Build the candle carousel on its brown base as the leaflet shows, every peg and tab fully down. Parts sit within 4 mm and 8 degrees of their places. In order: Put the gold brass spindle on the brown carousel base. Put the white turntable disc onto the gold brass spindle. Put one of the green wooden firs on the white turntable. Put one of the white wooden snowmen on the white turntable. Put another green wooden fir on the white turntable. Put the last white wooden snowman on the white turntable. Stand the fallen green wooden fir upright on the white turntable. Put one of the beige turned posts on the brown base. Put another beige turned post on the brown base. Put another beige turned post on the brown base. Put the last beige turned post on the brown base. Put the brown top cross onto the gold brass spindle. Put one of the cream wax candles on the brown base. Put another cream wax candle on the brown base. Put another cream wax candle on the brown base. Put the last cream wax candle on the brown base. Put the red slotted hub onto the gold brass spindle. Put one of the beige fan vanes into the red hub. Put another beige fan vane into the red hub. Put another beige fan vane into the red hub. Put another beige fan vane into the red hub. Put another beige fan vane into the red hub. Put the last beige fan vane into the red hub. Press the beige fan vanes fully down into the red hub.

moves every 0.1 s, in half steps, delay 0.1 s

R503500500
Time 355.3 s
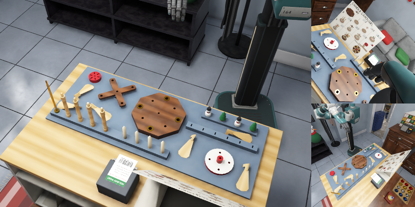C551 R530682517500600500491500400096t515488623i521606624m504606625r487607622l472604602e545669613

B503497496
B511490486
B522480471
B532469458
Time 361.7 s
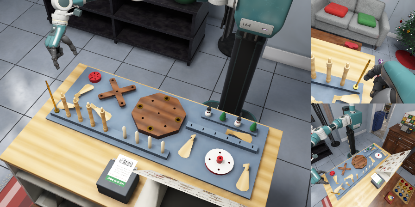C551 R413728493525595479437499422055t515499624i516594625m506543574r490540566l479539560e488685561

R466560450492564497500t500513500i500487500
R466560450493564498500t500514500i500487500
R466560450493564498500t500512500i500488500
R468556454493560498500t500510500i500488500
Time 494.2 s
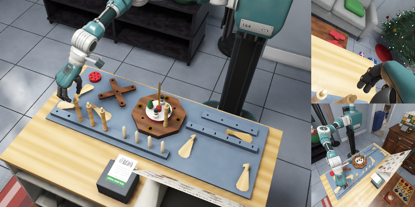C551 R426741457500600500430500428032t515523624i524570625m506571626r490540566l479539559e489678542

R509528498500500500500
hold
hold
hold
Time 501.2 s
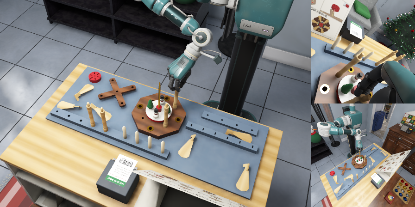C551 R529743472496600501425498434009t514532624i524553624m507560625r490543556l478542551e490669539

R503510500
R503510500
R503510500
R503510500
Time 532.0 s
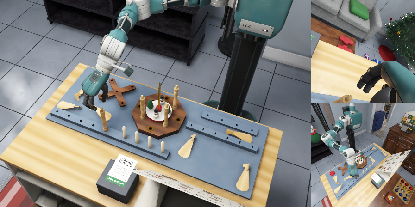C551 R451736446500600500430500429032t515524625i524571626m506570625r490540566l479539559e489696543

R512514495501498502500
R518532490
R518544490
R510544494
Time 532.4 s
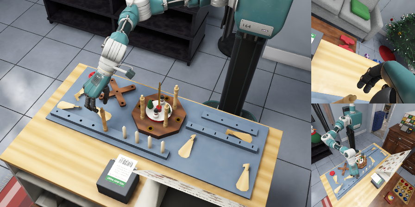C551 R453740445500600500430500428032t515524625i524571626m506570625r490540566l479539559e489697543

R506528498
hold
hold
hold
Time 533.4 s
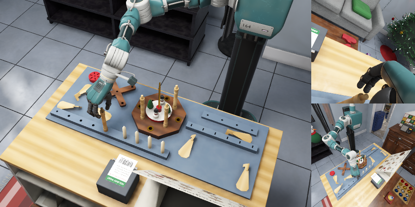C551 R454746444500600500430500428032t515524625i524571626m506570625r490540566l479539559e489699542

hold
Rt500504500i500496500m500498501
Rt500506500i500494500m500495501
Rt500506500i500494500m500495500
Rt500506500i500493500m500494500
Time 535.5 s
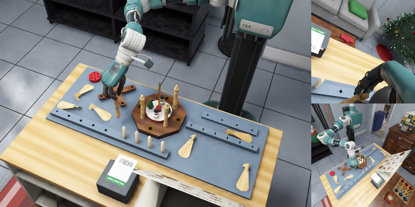C551 R469733456498600500428499431010t515534624i524557625m506561626r490541558l479540553e488695555

R587482562503506500500t502520493i498491497
R588488564501504502500r499502499l500501499
R588496564501504502500
R584512562502504499500
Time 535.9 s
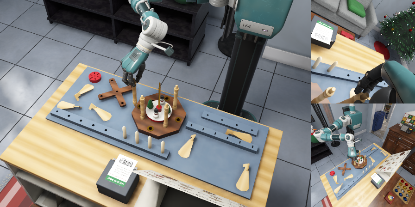C551 R487730469496600501426498433010t515534624i525557625m507561626r490542556l478541551e489692565

R577528555502504499500
R557540541
R534540523501502502500
R516526510
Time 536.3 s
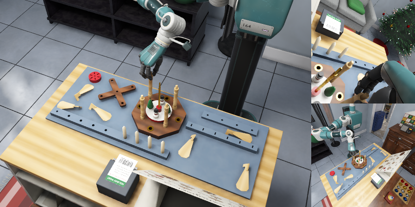C551 R502735481496600502424498435010t515534624i525557625m507560626r490543556l478542550e490692572

R508510503502500499500
hold
hold
hold
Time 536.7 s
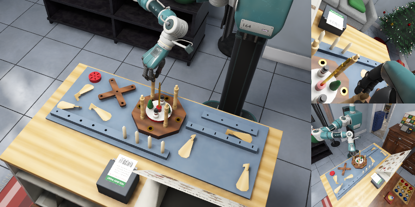C551 R504738482496600502424499435010t515534624i525557625m507560626r490543556l478542550e490692572

R503500500
R504502499
R506502498
R506502498
R504504499
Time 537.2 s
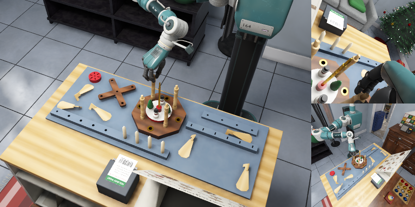C551 R504739482496600502424499436010t515534624i525557625m507560626r490543556l478542550e490693571

R501504502
R501504502
R501504502
R501504502
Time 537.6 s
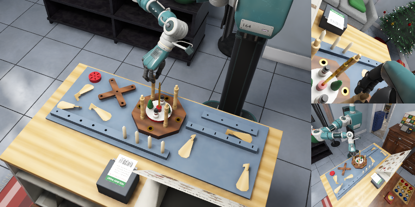C551 R504740482496600502424499436010t515534624i525557625m507560626r490543556l478542550e490693571

R500504500
R501504502
R504504502
R503506503497500500500t503520493
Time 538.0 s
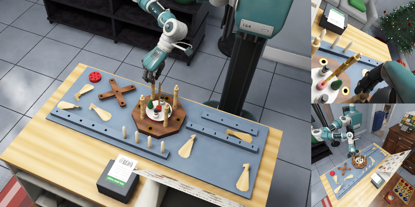C551 R504741482496600503424499436010t515534624i525557625m507561626r490543556l478542550e490693572

R500506506494500500500
R499508508
R502508506t503517494i497492497m499490496
R503510500t502514496i498493498m499491497
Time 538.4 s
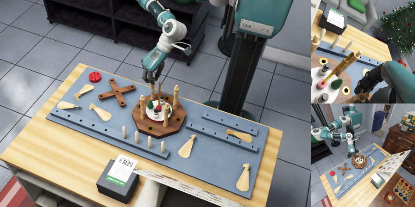C551 R504743483497600500424498436010t516534624i525557625m507560626r490543556l478542550e490692574

R502510499
R503510500m500492496
R504498502t502515495i498493497m500492496
Rt502517494i498493497m500491496
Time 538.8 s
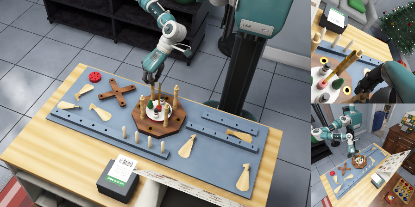C551 R504744483497600500423497436010t516534625i524557626m506560625r490543556l478542550e490693574

Rt501517494
hold
Ri498492497
hold
Rt500515495i498493497m500492496
Rt500507498i499497499m500496498
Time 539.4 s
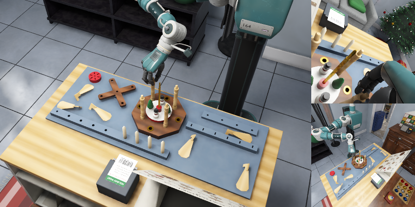C551 R504744483497600500423498436010t517534624i524557625m506560626r490543556l478542550e490693574

Rt500499500i500501500m500501500
Ri500501500
Rt500498500i500502500m500501500
Rt500498500i500502500m500502500
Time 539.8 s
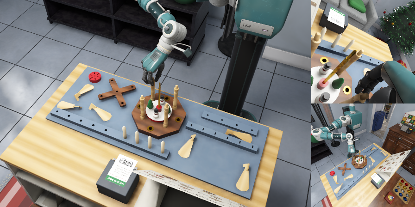C551 R504744483497600500424498436013t516532625i524559626m506562626r490543556l478542550e490693574

Rt500497500i500504500m500504500
Rt500492500i500510500m500509500r500498504l500499503
Rt499487500i500515500m500513500r500499504
Rt499484500i500517500m500516500r500498507l501498506
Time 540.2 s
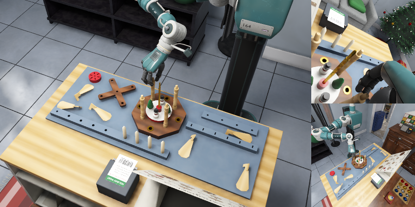C551 R504744483497600500423498436022t516528625i524564625m506566626r490542556l478541551e490693574

Rt499484500i499516500m500515500l501499503
Rr500500504
Rr500500502l500500502
Ri500502500r500500502
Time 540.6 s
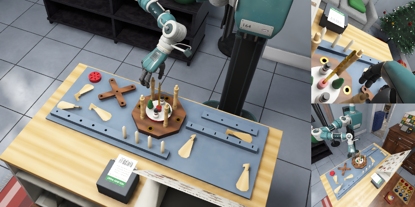C551 R504744483497600500423498436059t515510625i524583626m506584626r490541563l478540556e490693574

Rr500500502
R501484502r500500502l500500502
R501464502
R495456504499498498500l501500501
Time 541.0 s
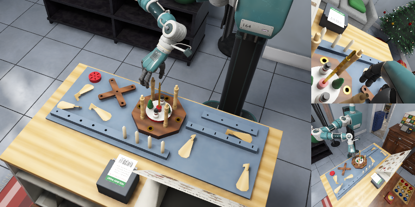C551 R504743483497600500424498436062t515508625i524585626m506585626r490541566l478539558e490692574

R487464506499496498500
R467498513500488500500
R443536520502480499500
R427560526502476499500
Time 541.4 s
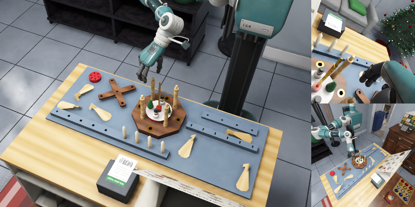C551 R500737484497600500426498432062t515508625i524585626m506585626r490541566l479539559e491689579

R422568529502476499500
R423570528502476499500
R423570528500474497500
R423568528499474498500
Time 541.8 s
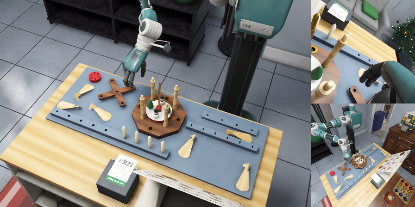C551 R484751489499600501439500421062t515508625i524585626m506585626r490541566l479539559e495684588

R424568529499474498500
R433562527500476500500
R442552522500480500500
R464532513500488500500
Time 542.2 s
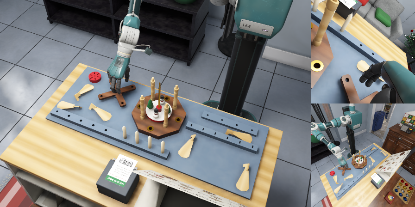C551 R468764494500600500454500411062t515508625i524585626m506585626r490541566l479540559e495684589

R487512506
R501500502
hold
hold
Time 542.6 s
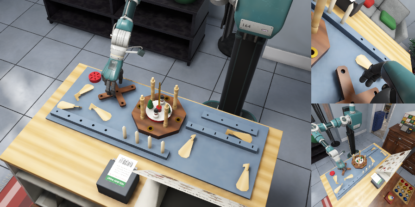C551 R462769496500600500459500409062t515508625i524585626m506585626r490541566l479539559e495685588

hold
R504500499
R506502500
hold
hold
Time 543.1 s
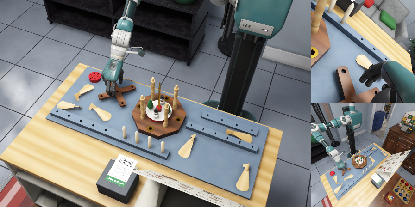C551 R463769495500600500459500409062t515508625i524585626m506585626r490541566l479539559e495685588

R503512503500496500500
R501528504500494500500
R500536503
R501534502501498502500
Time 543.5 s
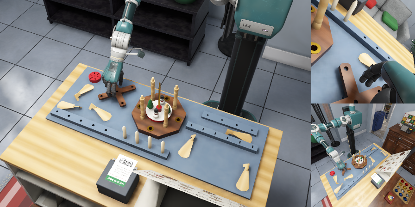C551 R462773496500600500461500408062t515508625i524585626m506585626r490541566l479539559e494686587

R503520500
hold
R504498502500500500500
hold
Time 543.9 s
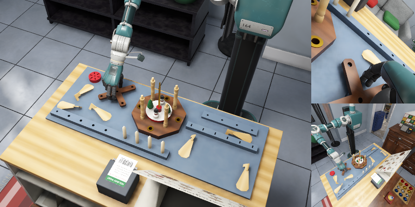C551 R462777496500600500462500408062t515508625i524585626m506585626r490541566l479539559e494688586

hold
Rt500501500i500498500m500497500
Rt500503500i500496500m500495500
Ri500496500m500495500
Rt500503500i500495500m500494500
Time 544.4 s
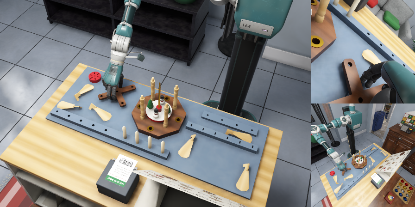C551 R462777496500600500462500408058t515510625i524583626m506582626r490541566l479539559e494688586

Rt500503500i500495500m500494500
Rt500503500i500495500m500494500
Rt500499500i500499500m500499500
Rt500507499i500497499m500497498r500500499
Rt501516498i500494499m500494498r500500497l500500498
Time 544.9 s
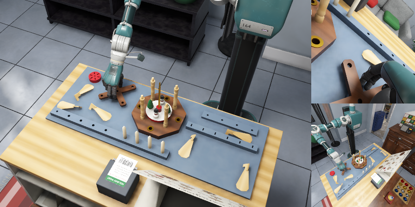C551 R462777496500600500462500408052t515511625i523578626m506577626r490541566l479539559e494688586

Rt501522497i499491499m500491497
R504494499m499491498r500500497l501500497
R504478499t501521496i500488498m499488497r500500497
R509456498t502520497m499487497l501501498
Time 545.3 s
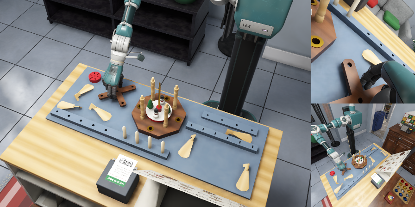C551 R462777496500600500462500408047t515514624i523577625m507576625r490541564l479540557e494688586

R520438490r500500497l500500498
R534428481l500500498
R543418473500502500500
R547410469i500490499m499490498r500501497l500501498
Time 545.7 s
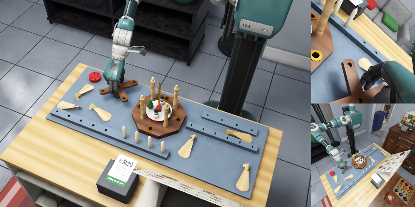C551 R466765494500600500462500408047t515514624i523576625m507575625r490540560l479540554e495684589

R549408468
R549408468
R553408467m498489497r500501498l500501498
R555410465
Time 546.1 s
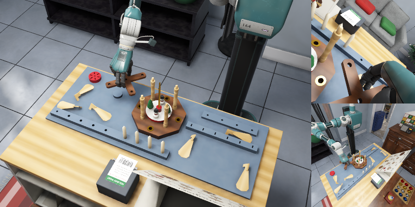C551 R475747487500600500461500408047t515514625i523576625m507575626r490541558l479541552e495683589

R562416462500502500500
R568426456m499489497r500501499
R576440450
R583452446e476524433
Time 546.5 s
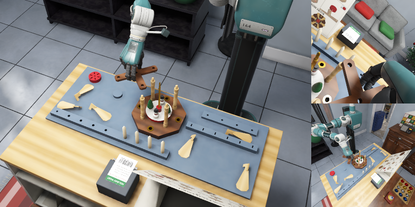C551 R488730479500600501461500408047t515514625i523576625m507575626r490542556l478542551e493686584

R587464445e480522422
R584474447498500501500
R568494459
R544508472
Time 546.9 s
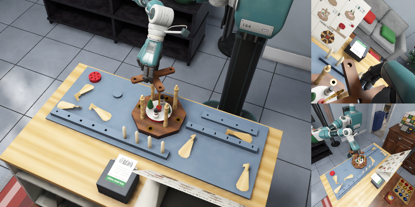C551 R505722468500600501461500408047t515514625i523576625m507575626r490543556l478542551e489691567

R522510489
hold
hold
hold
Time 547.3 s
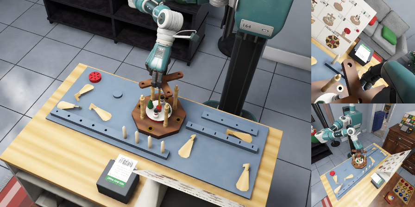C551 R510724465500600500461500408047t515514625i523576625m507575626r490543556l478542551e488694561

R500508497500500503500
R496516495501498504500
R497522497500498500500
R498522501498500494500t500521497
